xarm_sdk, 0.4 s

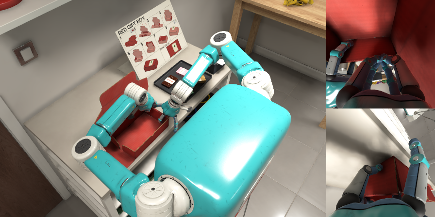R 368 -129 904, 31 22 -93, -2 97 23, 6, tips 0 -3 122, 78 0 121, 0 17 123, -78 0 121. L 440 -112 963, 15 -46 -87, 72 66 -22, 5, tips 0 9 124, 2 0 123, 0 -10 123, -7 0 126. Base. Camera -148 447 1901, 43 -48 -76, -76 -65 -2
right.set_servo_cartesian([368.1, -129.4, 903.5, 166.3, 17.7, 176.9])
right.set_gripper_position(41)
right.move_thumb(0.0, -2.6, 122.2)
right.move_index(77.8, 0.0, 120.6)
right.move_middle(0.0, 16.9, 122.5)
right.move_ring(-78.1, 0.0, 120.6)
left.set_servo_cartesian([439.6, -111.6, 963.0, -165.8, 25.7, 138.7])
left.set_gripper_position(34)
left.move_thumb(0.0, 8.8, 124.5)
left.move_index(2.1, 0.0, 123.0)
left.move_middle(0.0, -9.6, 123.1)
left.move_ring(-7.2, 0.0, 126.0)
base.move(0.0, 0.0, 0.0)

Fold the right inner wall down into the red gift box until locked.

right.set_servo_cartesian([369.1, -129.4, 903.6, 166.3, 17.8, 176.9])
right.set_gripper_position(0)
right.move_thumb(0.0, 1.9, 119.8)
right.move_index(78.1, 0.0, 120.3)
right.move_middle(0.0, 11.4, 120.2)
right.move_ring(-78.6, 0.0, 120.1)
left.set_servo_cartesian([437.5, -113.8, 977.0, -165.9, 25.5, 138.7])
left.set_gripper_position(0)
left.move_thumb(0.0, 3.8, 121.4)
left.move_index(-0.8, 0.0, 121.2)
left.move_middle(0.0, -4.2, 120.5)
left.move_ring(0.0, 0.0, 120.4)
